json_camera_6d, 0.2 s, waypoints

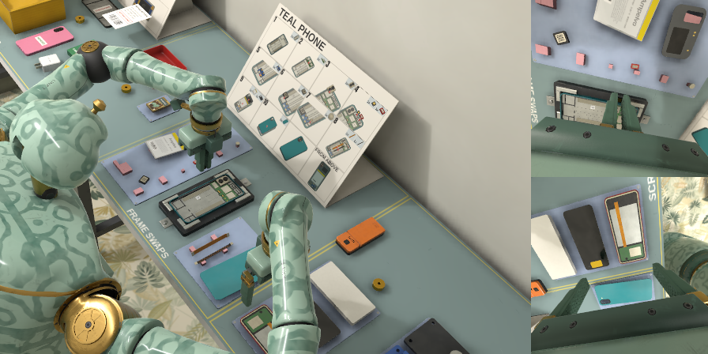R 12 203 1236, -10 67 74, -78 40 -47, 110. L -142 -30 1490, -11 67 73, 78 -40 48, 8. Base. Camera 1145, 10 -67 -74
{"right": {"position": [0.012, 0.203, 1.236], "rotation": [0.611, 0.628, -0.483, -0.785, 0.399, -0.474], "gripper": 0.110}, "left": {"position": [-0.142, -0.030, 1.490], "rotation": [-0.614, -0.624, 0.485, 0.782, -0.396, 0.481], "gripper": 0.008}, "base": [0.000, 0.000, 0.000]}

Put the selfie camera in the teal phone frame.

{"right": {"position": [0.012, 0.203, 1.236], "rotation": [0.611, 0.629, -0.482, -0.785, 0.399, -0.474], "gripper": 0.110}, "left": {"position": [-0.093, -0.011, 1.484], "rotation": [-0.614, -0.622, 0.486, 0.783, -0.401, 0.475], "gripper": 0.008}, "base": [0.000, 0.000, 0.000]}
